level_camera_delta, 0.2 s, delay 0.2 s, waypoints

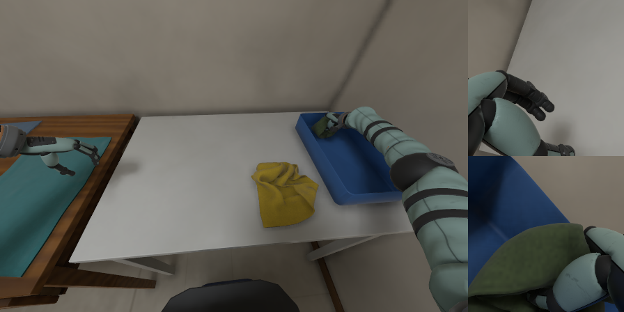R 435 467 592, -3 97 25, -9 -25 96, 2, tips 12 28 104, 17 43 106, 4 42 105. L -396 341 251, 1 100 0, -70 0 -71, 41, tips 13 -12 105, 18 -66 106, 3 -66 105. Base. Head -6 37. Camera 495, 2 76 65, 100 -2 0

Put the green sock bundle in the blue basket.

R499499500501502499561t501470500i500534498m500531500 L500500500500500500501t500501500i500500500m500500500 B500501500 E503499
